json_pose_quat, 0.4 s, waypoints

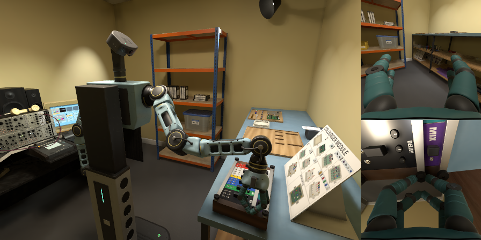R -134 -707 928, -25 3 -97, -12 -99 0, 13, tips 18 -14 130, 19 15 131, -19 6 128, -19 -4 128. L 205 259 733, 83 -54 10, -55 -84 4, 112, tips 19 66 131, 19 -66 131, -19 -66 131, -19 66 131. Base. Camera -698 -720 1401, 86 42 -28, 44 -90 -2
{"right": {"position": [-0.134, -0.707, 0.928], "rotation": [0.006, -0.990, 0.061, 0.129], "gripper": 0.013, "thumb": [0.018, -0.014, 0.130], "index": [0.019, 0.015, 0.131], "middle": [-0.019, 0.006, 0.128], "ring": [-0.019, -0.004, 0.128]}, "left": {"position": [0.205, 0.259, 0.733], "rotation": [0.224, 0.648, -0.180, 0.706], "gripper": 0.112, "thumb": [0.019, 0.066, 0.131], "index": [0.019, -0.066, 0.131], "middle": [-0.019, -0.066, 0.131], "ring": [-0.019, 0.066, 0.131]}, "base": [0.000, 0.000, 0.000]}

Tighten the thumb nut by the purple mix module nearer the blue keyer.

{"right": {"position": [-0.133, -0.701, 0.931], "rotation": [0.027, -0.967, 0.221, 0.127], "gripper": 0.000, "thumb": [0.019, 0.007, 0.120], "index": [0.018, -0.019, 0.111], "middle": [-0.019, -0.017, 0.114], "ring": [-0.019, 0.018, 0.114]}, "left": {"position": [0.205, 0.260, 0.733], "rotation": [0.225, 0.648, -0.179, 0.706]}, "base": [-0.001, 0.000, 0.000]}
